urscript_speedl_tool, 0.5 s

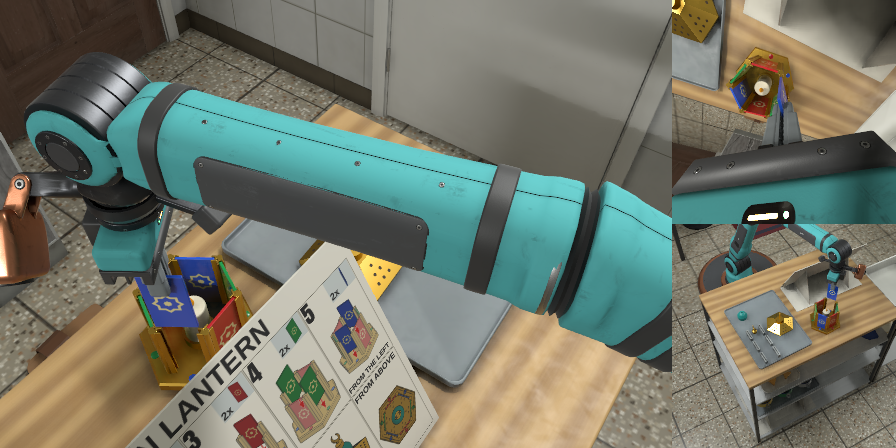R -198 563 396, 0 100 0, -3 0 -100, 3. Base. Camera 1581, -2 77 64, 100 2 0

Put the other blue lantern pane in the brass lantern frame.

speedl(in_tool([-0.001, 0.001, 0.022, 0.00, 0.00, 0.00]), a=5)
rq_move(255)
set_base([0.000, 0.000, 0.000])
